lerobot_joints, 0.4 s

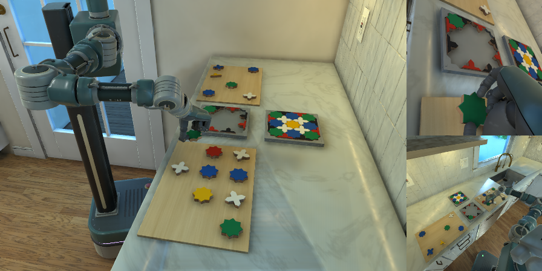R joints 79 113 -83 107 121 -61 -53, 336 -465 57, 0 0 -100, 78 63 0, 25, tips 16 19 107, 16 75 108, 6 45 63, -10 42 56, -22 41 51. Torso joints 667. Base. Camera 246 -1253 610, 12 81 -57, 99 -16 -1
{"j1.pos": 79.2, "j2.pos": 113.0, "j3.pos": -83.0, "j4.pos": 107.3, "j5.pos": 121.4, "j6.pos": -60.9, "j7.pos": -52.8, "grip.pos": 26, "thumb_x.pos": 16.0, "thumb_y.pos": 19.4, "thumb_z.pos": 106.6, "index_x.pos": 16.4, "index_y.pos": 75.0, "index_z.pos": 107.9, "middle_x.pos": 6.3, "middle_y.pos": 44.6, "middle_z.pos": 62.7, "ring_x.pos": -9.9, "ring_y.pos": 42.4, "ring_z.pos": 56.3, "little_x.pos": -21.7, "little_y.pos": 41.0, "little_z.pos": 51.3, "t1.pos": 667.2, "forward.pos": 0.0, "left.pos": 0.0, "turn_left.pos": 0.0}

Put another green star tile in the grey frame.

{"j1.pos": 76.7, "j2.pos": 104.9, "j3.pos": -80.7, "j4.pos": 115.0, "j5.pos": 116.2, "j6.pos": -56.4, "j7.pos": -44.3, "grip.pos": 11, "thumb_x.pos": 16.1, "thumb_y.pos": 25.8, "thumb_z.pos": 104.7, "index_x.pos": 17.4, "index_y.pos": 67.7, "index_z.pos": 105.9, "middle_x.pos": 6.3, "middle_y.pos": 44.7, "middle_z.pos": 62.6, "ring_x.pos": -10.1, "ring_y.pos": 41.8, "ring_z.pos": 56.4, "little_x.pos": -21.4, "little_y.pos": 41.0, "little_z.pos": 51.2, "t1.pos": 667.2, "forward.pos": -0.2, "left.pos": 0.0, "turn_left.pos": 0.0}
